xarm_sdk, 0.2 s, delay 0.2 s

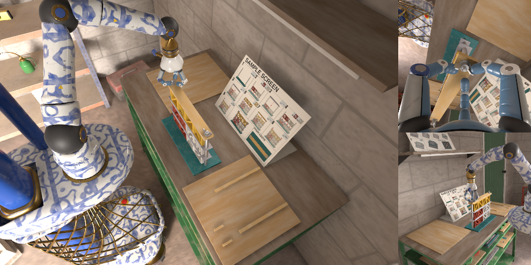R 490 163 249, 1 -1 -100, 100 -9 1, 26, tips 0 -21 133, 19 11 133, -18 11 133. Base. Camera 202 -577 992, 28 51 -81, 88 -48 0
arm.set_servo_cartesian([490.4, 163.1, 249.4, 179.7, 0.5, 84.6])
arm.set_gripper_position(157)
arm.move_thumb(0.0, -21.2, 132.7)
arm.move_index(18.5, 11.0, 133.1)
arm.move_middle(-17.6, 10.8, 132.7)
base.move(0.0, 0.0, 0.0)

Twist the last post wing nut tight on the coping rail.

arm.set_servo_cartesian([486.6, 163.3, 253.7, 179.6, 0.4, 58.6])
arm.set_gripper_position(147)
arm.move_thumb(0.0, -21.2, 132.5)
arm.move_index(15.5, 11.0, 131.1)
arm.move_middle(-17.7, 10.8, 132.9)
base.move(0.1, 0.1, 0.0)
